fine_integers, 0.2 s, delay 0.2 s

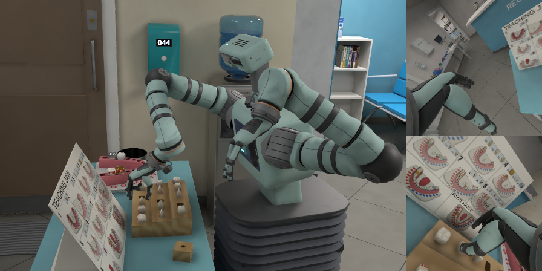R 484 27 108, 0 -1 -100, 95 -31 0, 25, tips 13 13 104, 13 65 106, 6 37 62. L 318 449 360, 0 -1 -100, -86 -50 0, 81, tips 13 10 103, 18 -89 104, 3 -90 105. Base. Camera 668 1290 736, -28 -91 -32, -96 28 3
48444,2654,10803,25386,18364,-187,2513,1309,1345,10447,1319,6535,10588,555,3702,6194,31786,44932,35983,27204,-15640,76,8060,1271,1034,10331,1784,-8906,10425,341,-8955,10524,0,0,0

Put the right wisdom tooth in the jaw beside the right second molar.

48371,6211,7952,23914,20326,-14,2536,1305,1357,10448,1316,6529,10589,514,3705,6171,31794,44923,35985,27196,-15642,84,8060,1271,1034,10331,1784,-8906,10425,341,-8955,10524,23,5,2
